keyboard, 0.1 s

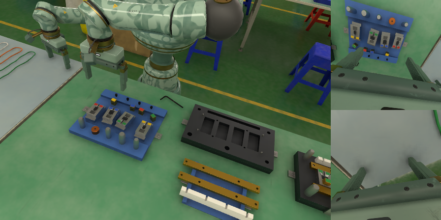R -411 630 851, 0 100 0, -80 0 60, 110. L -136 460 541, 0 100 0, -94 0 35, 110. Base. Camera 644, 8 73 68, 99 -11 0

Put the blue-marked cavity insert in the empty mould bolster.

L> f10 q1 x40
